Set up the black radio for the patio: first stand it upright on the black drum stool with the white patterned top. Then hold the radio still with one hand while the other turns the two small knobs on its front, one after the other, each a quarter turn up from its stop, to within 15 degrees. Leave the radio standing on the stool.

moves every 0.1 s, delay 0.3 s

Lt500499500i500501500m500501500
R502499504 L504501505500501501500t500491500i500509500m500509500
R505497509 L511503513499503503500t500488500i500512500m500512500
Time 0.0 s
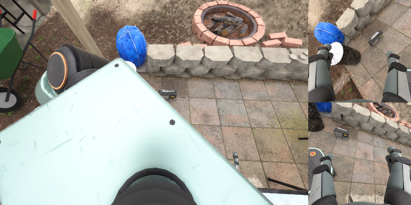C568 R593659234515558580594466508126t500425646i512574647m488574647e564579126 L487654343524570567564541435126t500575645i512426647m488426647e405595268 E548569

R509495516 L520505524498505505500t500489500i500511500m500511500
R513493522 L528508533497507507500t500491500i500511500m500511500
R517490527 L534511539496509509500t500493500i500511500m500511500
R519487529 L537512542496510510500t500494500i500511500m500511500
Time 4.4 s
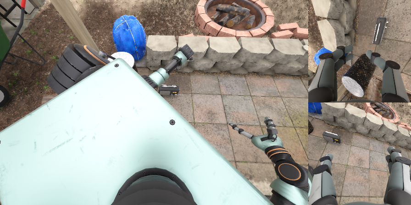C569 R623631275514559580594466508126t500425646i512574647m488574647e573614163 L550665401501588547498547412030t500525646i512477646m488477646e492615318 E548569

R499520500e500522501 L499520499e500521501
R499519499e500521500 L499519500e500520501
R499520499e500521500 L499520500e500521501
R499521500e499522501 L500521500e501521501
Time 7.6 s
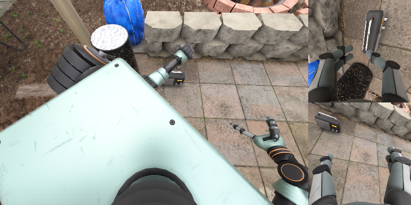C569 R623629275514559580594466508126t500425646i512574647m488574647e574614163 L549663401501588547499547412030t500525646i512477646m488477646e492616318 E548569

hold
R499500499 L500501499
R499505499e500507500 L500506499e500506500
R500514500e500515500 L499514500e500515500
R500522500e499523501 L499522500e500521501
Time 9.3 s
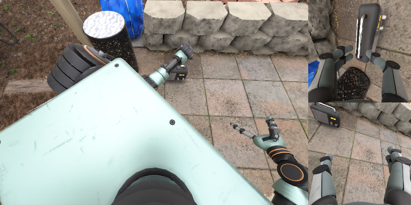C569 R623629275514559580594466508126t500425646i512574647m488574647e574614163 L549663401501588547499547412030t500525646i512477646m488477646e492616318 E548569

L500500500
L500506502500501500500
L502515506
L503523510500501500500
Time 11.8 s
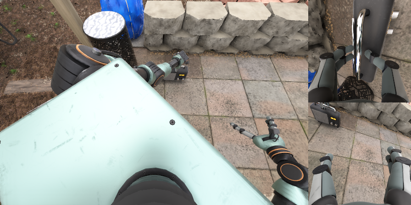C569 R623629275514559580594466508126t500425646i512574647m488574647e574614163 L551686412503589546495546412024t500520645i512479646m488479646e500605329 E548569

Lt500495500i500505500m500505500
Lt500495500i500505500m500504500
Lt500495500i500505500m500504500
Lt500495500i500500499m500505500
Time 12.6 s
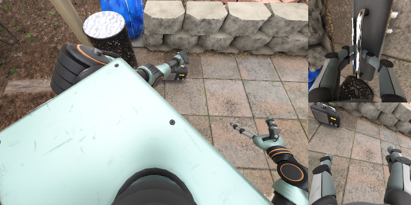C569 R623629275514559580594466508126t500425646i512574647m488574647e574614163 L551685411503588547495547412007t500510645i512486647m488487647e499607328 E548569

Lt500488493i500513496m500514495
Lt500481489i500518493m500519492
hold
hold
Li500511495m500513495
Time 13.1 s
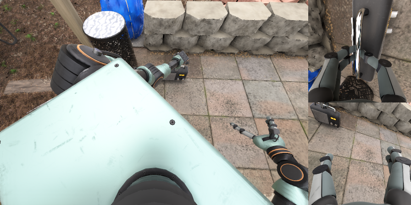C569 R623629275514559580594466508126t500425646i512574647m488574647e574614163 L551686411503589546495546412001t500507645i512488646m488489646e499607328 E548569

L500494500
R500496499 L500492500t500483491m500512495
R500493499e500495501 L500489501e500494500
R500489500e498491502 L501485501e502488501
R499487500e497488502 L501481500e502485500
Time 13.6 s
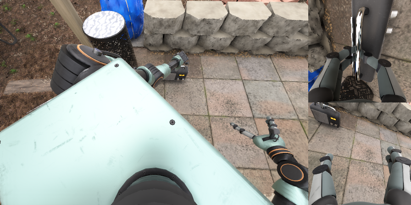C569 R623629275514559580594466508126t500425646i512574647m488574647e574614163 L551686411503589546495546411000t500505644i512492645m488493645e499607328 E548569

R499484499e498485501 L501479499e501484499
R500480499e499481501 L500473499e499483498
R500477499e500479501 L500470499e499480498
R500474499e501477501 L500469499e499479498
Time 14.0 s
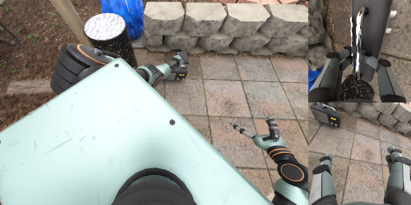C569 R623629275514559580594466508126t500425646i512574647m488574647e574615163 L551686411503589546495546412000t500505644i512492645m488493646e499607328 E548569

R499472499e503477500 L500468500e499480499
R499472499e502477500 L500469500e499480499
R499477499e500480501 L500473499e500479500
R500478499e499480501 L500475499e500479499
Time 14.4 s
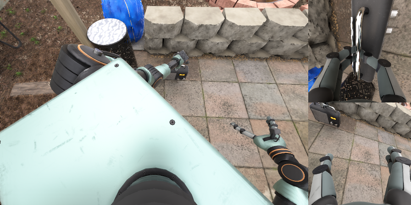C569 R623628275514559580594466508126t500425646i512574647m488574647e574615162 L551685411503589546495546412000t500505644i512492645m488493646e498609327 E548569

R500478500e499480502 L500475499e501478500
R500478499e499480502 L500474499e501478500
R500478499e499480501 L500475499e501478500
R499476499e500479501 L500473500e500479500
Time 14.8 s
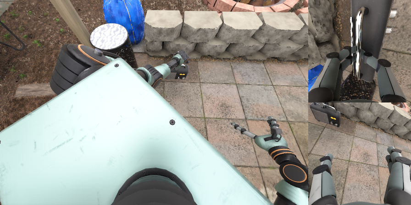C569 R623627275514559580594466508126t500425646i512574647m488574647e575614162 L551684411503589546495546412000t500505644i512492645m488493646e498609327 E548569

R499477499e499480501 L499474499e500479500
R500477499e499479501 L499473499e500478500
R500478499e498479502 L500474499e501477500
R499477499e499480501 L500473499e501478500
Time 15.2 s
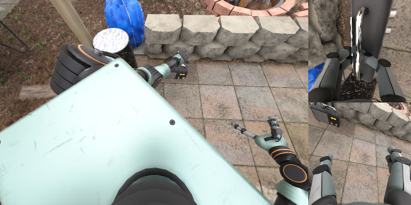C569 R623627275514559580594466508126t500425646i512574647m488574647e575614162 L551684411503589546495547412000t500505644i512492645m488493646e498609327 E548569

R499477499e499479501 L500474499e501478500
R499478499e499479501 L500474499e501478500
R500477499e500479501 L500473499e501478500
R500477499e500479501 L500473499e501478500
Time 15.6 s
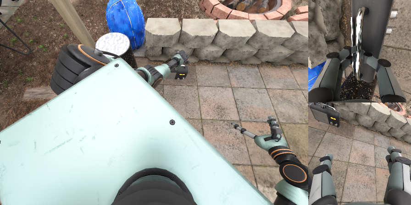C569 R623627275514559580594466508126t500425646i512574647m488574647e575615162 L551684411503589546495546412000t500505644i512492645m488493646e498609327 E548569

R500477499e499479502 L500474499e501477500
R499476499e499479501 L500473499e501478500
R499476499e499479501 L500473499e500478500
R499477499e499479501 L499473499e501478500
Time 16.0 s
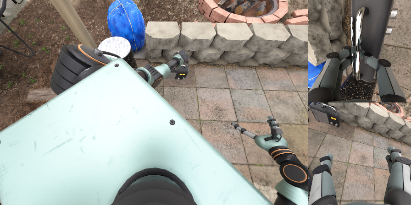C569 R623627275514559580594466508126t500425646i512574647m488574647e575614162 L551684411503589546495546412000t500505644i512492645m488493646e498609327 E548569

R500478499e499480502 L499474499e501478500
R500477499e499479502 L500474500e501477500
R499476499e500479501 L500473499e501478500
R499478499e499480501 L499474499e501478500
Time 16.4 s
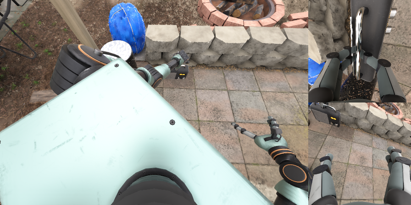C569 R623627275514559580594466508126t500425646i512574647m488574647e575614162 L551684411503589546495546412000t500505644i512492645m488493646e498609327 E548569

R499477499e499479501 L500473499e501478500
R500477499e499479501 L500473499e501477500
R499477498e500479501 L500474499e501478500
R499477499e500479501 L499474499e501478500
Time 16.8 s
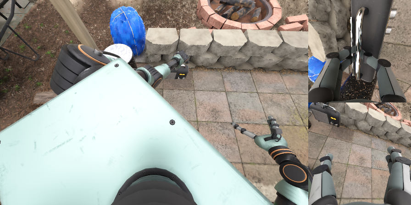C569 R623627275514559580594466508126t500425646i512574647m488574647e575615162 L551684411503589546495546412000t500505644i512492645m488493646e498609327 E548569

R499478499e499480502 L499475499e501478500
R500478499e499480502 L500473499e501478500
R500478498e500480501 L500473499e501478500
R499478498e499480501 L500474499e501478500
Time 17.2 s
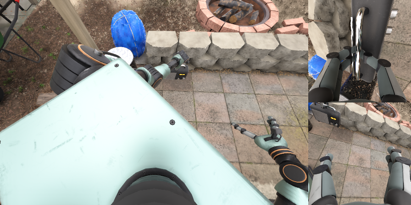C569 R623627275514559580594466508126t500425646i512574647m488574647e575614162 L551684411503589546495546412000t500505644i512492645m488493646e498609327 E548569

R499478499e499480502 L499475498e501479500
R499477499e499480502 L499474499e501478500
R500476499e500479502 L500473499e501477500
R499479498e498480502 L500475499e502477500
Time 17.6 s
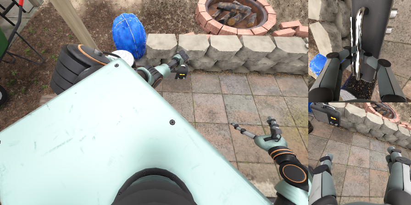C569 R623628275514559580594466508126t500425646i512574647m488574647e575613162 L551684411503589546495546412000t500505644i512492645m488493646e498608327 E548569

R499482499e497482503 L500478498e503477501
R499485499e496484503 L500481498e503479501
R500488499e498488502 L500485499e502484501
R499492498e499493502 L499488499e503490502
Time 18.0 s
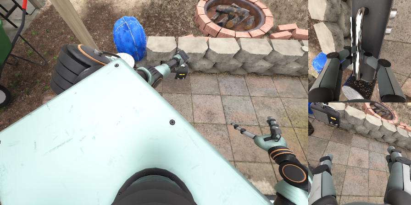C569 R623628275514559580594466508126t500425646i512574647m488574647e575614162 L551684411503589546495547412000t500505644i512492645m488493646e498609327 E548569

R499495498 L499491499e502496501
Le502498501
hold
hold
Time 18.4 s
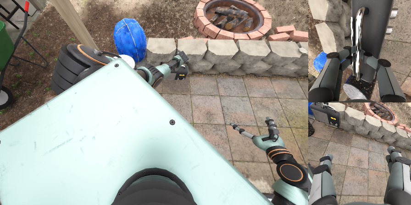C569 R623630275514559580594466508126t500425646i512574647m488574647e573614162 L551686411503589546495546412000t500505644i512492645m488493646e499607327 E548569

L498488500
L494481502
L484473509
R499498499 L472470515
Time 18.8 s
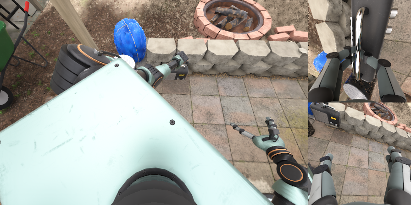C569 R623629275514559580594466508126t500425646i512574647m488574647e573614162 L551686411503589546495546412000t500505644i512492645m488493646e499607327 E548569

L462470522
L456472525501501500500
L453475525
L453476525500501500500
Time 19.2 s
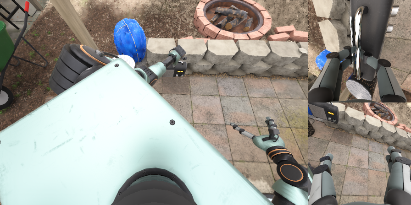C569 R623629275514559580594466508126t500425646i512574647m488574647e573614162 L542677416503589546495546412000t500505644i512492645m488493646e492610328 E548569

L451477524500501500500
L451478521
L448479518501501500500
L447479516
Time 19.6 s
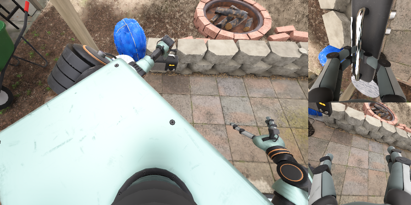C569 R623629275514559580594466508126t500425646i512574647m488574647e574614162 L523669427504589546494546412000t500505644i512492645m488493646e477610333 E548569

L446481512500502500500
L444483510
L443486507500502500500
L445489504
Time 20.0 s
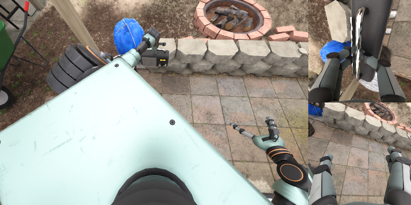C569 R623629275514559580594466508126t500425646i512574647m488574647e574614162 L502662434504588547492547412000t500504644i512492645m488493646e460607338 E548569

L443491503501502500500
L444493502
L443494502500502501500
L441495502
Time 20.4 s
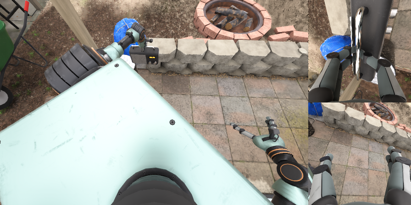C569 R623629275514559580594466508126t500425646i512574647m488574647e574614162 L482659437506589546490547412000t500504644i512492645m488493646e440599341 E548569

L443497501501502500500
L443499500501502500500
L446502500
L451504500500501500500
